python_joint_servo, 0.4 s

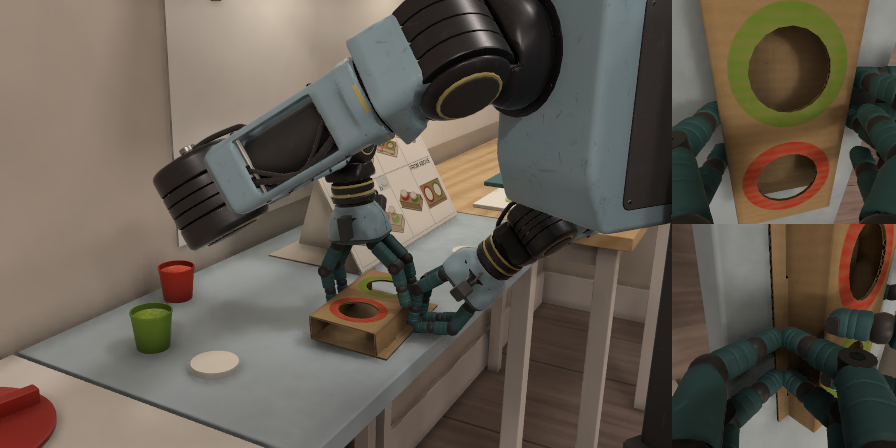R joints 43 22 -100 118 -3 -71 72, 330 80 876, 56 42 -71, 57 43 70, 0, tips 18 -7 131, 19 5 130, -19 5 131, -19 -7 131. L joints 44 44 -63 112 68 -93 96, 378 141 904, -14 -11 -98, -78 -60 18, 95, tips 19 61 130, 19 -50 134, -19 -50 133, -19 62 131. Torso joints 772. Base. Camera -490 626 1307, 86 -43 -29, -45 -90 0
right.servo_j([0.753, 0.390, -1.753, 2.067, -0.061, -1.241, 1.260])
right.gripper.move(0.000)
right.move_thumb(0.018, -0.007, 0.131)
right.move_index(0.019, 0.005, 0.130)
right.move_middle(-0.019, 0.005, 0.131)
right.move_ring(-0.019, -0.007, 0.131)
left.servo_j([0.762, 0.771, -1.091, 1.949, 1.187, -1.625, 1.682])
left.gripper.move(0.095)
left.move_thumb(0.019, 0.061, 0.130)
left.move_index(0.019, -0.050, 0.134)
left.move_middle(-0.019, -0.050, 0.133)
left.move_ring(-0.019, 0.062, 0.131)
torso.move(0.772)
base.move(0.000, 0.000, 0.000)

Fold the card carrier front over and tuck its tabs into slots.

right.servo_j([0.777, 0.505, -1.745, 2.263, 0.011, -1.341, 1.222])
right.move_thumb(0.018, -0.001, 0.129)
right.move_index(0.019, -0.002, 0.128)
right.move_middle(-0.019, -0.002, 0.128)
right.move_ring(-0.019, 0.002, 0.127)
left.servo_j([0.838, 0.772, -1.060, 2.080, 1.196, -1.748, 1.791])
left.gripper.move(0.082)
left.move_thumb(0.019, 0.058, 0.132)
left.move_index(0.019, -0.042, 0.135)
left.move_middle(-0.019, -0.033, 0.135)
left.move_ring(-0.019, 0.058, 0.131)
